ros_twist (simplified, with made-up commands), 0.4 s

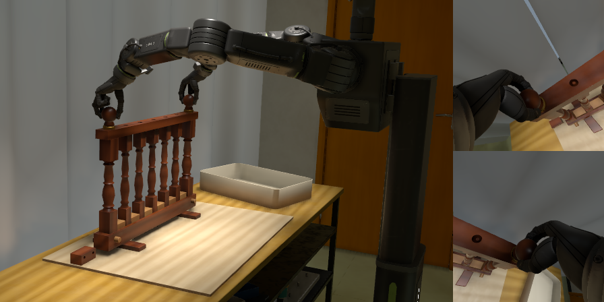R 706 -237 419, -2 1 -100, 97 -24 -2, 35, tips 12 16 104, 21 63 105, 5 63 105, -8 33 53, -17 33 47. L 700 254 420, -2 1 -100, -100 -9 2, 35, tips 14 -16 104, 20 -62 105, 5 -64 105, -8 -34 51, -18 -34 47. Base. Camera -314 1681 658, 40 -90 -19, -91 -42 4

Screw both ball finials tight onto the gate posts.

right_twist: {linear: {x: 0.004, y: 0.003, z: 0.000}, angular: {x: -0.02, y: 0.01, z: -1.48}}
right_gripper: {position: 0.020}
right_thumb: {thumb_x: 0.000, thumb_y: 0.000, thumb_z: 0.000}
right_index: {index_x: 0.000, index_y: 0.000, index_z: 0.000}
right_middle: {middle_x: 0.000, middle_y: 0.000, middle_z: 0.000}
right_ring: {ring_x: 0.000, ring_y: -0.001, ring_z: -0.008}
right_little: {little_x: -0.002, little_y: 0.000, little_z: -0.007}
left_twist: {linear: {x: 0.004, y: 0.004, z: 0.000}, angular: {x: 0.00, y: 0.00, z: -1.47}}
left_gripper: {position: 0.020}
left_thumb: {thumb_x: 0.000, thumb_y: 0.000, thumb_z: 0.000}
left_index: {index_x: 0.000, index_y: 0.000, index_z: 0.000}
left_middle: {middle_x: 0.000, middle_y: 0.000, middle_z: 0.000}
left_ring: {ring_x: 0.000, ring_y: -0.002, ring_z: -0.007}
left_little: {little_x: -0.002, little_y: 0.001, little_z: -0.007}
cmd_vel: {linear: {x: 0.000, y: 0.000}, angular: {z: 0.000}}
